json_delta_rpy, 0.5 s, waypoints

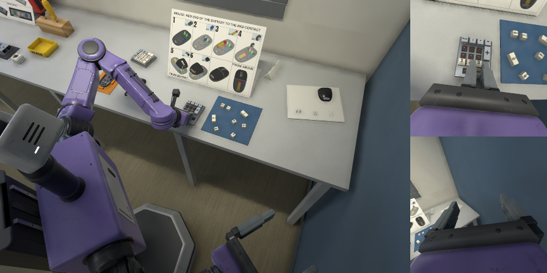R 410 -366 442, 100 3 -7, 3 -100 6, 94. L 470 251 42, 56 36 -74, 54 -84 0, 15. Camera 281 -379 915, 19 49 -85, 88 -47 -6

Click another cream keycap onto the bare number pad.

{"right": {"position": {"x": 0.1, "y": -0.1, "z": 0.0}, "rotation": {"roll": 0.0, "pitch": 0.0, "yaw": -0.1}}, "left": {"position": {"x": 0.1, "y": -0.3, "z": -0.1}, "rotation": {"roll": -0.1, "pitch": 0.1, "yaw": -0.1}, "grip": 0.32}}
